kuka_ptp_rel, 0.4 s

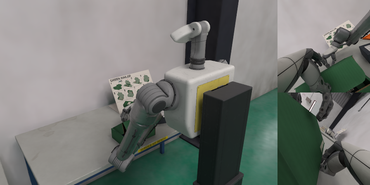R joints 57 29 -85 50 -28 45 77, 664 -13 860, 1 31 -95, 3 95 31, 3, tips 17 41 134, 25 60 135, 6 60 135, -11 61 131. L joints 20 17 -60 121 -24 -85 68, 522 1 969, 34 -13 -93, -94 0 -34, 67, tips 12 -8 134, 25 -92 136, 6 -92 135, -12 -91 131. Torso joints 833. Base. Camera -603 810 1726, 74 -55 -39, -60 -80 -3

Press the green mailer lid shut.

R: PTP_REL {A1 -0.01, A2 -0.03, A3 0.00, A4 -0.06, A5 0.01, A6 0.03, A7 -0.03}
R: GRIP(3.5)
L: PTP_REL {A1 -3.00, A2 1.77, A3 -2.96, A4 -3.62, A5 -11.19, A6 7.83, A7 5.35}
L: GRIP(59.5)
L: SET_thumb({thumb_x -1.1, thumb_y 5.1, thumb_z -0.1})
L: SET_index({index_x 0.0, index_y 6.2, index_z 0.0})
L: SET_middle({middle_x 0.0, middle_y 6.2, middle_z 0.0})
L: SET_ring({ring_x 0.0, ring_y 6.5, ring_z 0.0})
